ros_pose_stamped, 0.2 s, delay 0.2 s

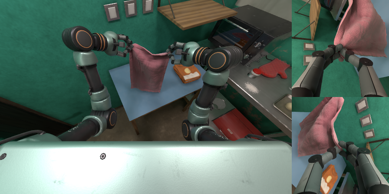R 544 -119 423, 75 50 -44, 56 -12 82, 0, tips 0 -7 146, 12 3 146, -12 2 147. L 587 83 424, 65 -56 -52, -56 12 -82, 0, tips 0 9 146, 12 -2 147, -12 -7 147. Base. Head 0 60. Camera 120 0 731, 50 0 -87, 0 -100 0
right_pose: {position: {x: 0.5437, y: -0.1188, z: 0.4228}, orientation: {x: 0.550, y: 0.647, z: 0.507, w: 0.147}}
right_gripper: {position: 0.0000}
right_thumb: {thumb_x: 0.0000, thumb_y: -0.0070, thumb_z: 0.1456}
right_index: {index_x: 0.0115, index_y: 0.0033, index_z: 0.1465}
right_middle: {middle_x: -0.0115, middle_y: 0.0024, middle_z: 0.1471}
left_pose: {position: {x: 0.5874, y: 0.0827, z: 0.4239}, orientation: {x: -0.469, y: 0.736, z: -0.467, w: 0.141}}
left_gripper: {position: 0.0000}
left_thumb: {thumb_x: 0.0000, thumb_y: 0.0085, thumb_z: 0.1460}
left_index: {index_x: 0.0115, index_y: -0.0019, index_z: 0.1471}
left_middle: {middle_x: -0.0115, middle_y: -0.0074, middle_z: 0.1470}
base: {forward: 0.0000, left: 0.0000, turn_left: 0.000}
head: {pan: -0.001, tilt: 1.048}

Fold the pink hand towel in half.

right_pose: {position: {x: 0.5442, y: -0.1190, z: 0.4107}, orientation: {x: 0.550, y: 0.647, z: 0.507, w: 0.147}}
right_thumb: {thumb_x: 0.0000, thumb_y: 0.0175, thumb_z: 0.1305}
right_index: {index_x: 0.0115, index_y: -0.0157, index_z: 0.1359}
right_middle: {middle_x: -0.0115, middle_y: -0.0184, middle_z: 0.1358}
left_pose: {position: {x: 0.5880, y: 0.0825, z: 0.4117}, orientation: {x: -0.469, y: 0.736, z: -0.467, w: 0.142}}
left_thumb: {thumb_x: 0.0000, thumb_y: -0.0051, thumb_z: 0.1394}
left_index: {index_x: 0.0115, index_y: 0.0087, index_z: 0.1416}
left_middle: {middle_x: -0.0115, middle_y: 0.0026, middle_z: 0.1424}
base: {forward: 0.0001, left: -0.0002, turn_left: 0.000}
head: {pan: -0.003, tilt: 1.049}
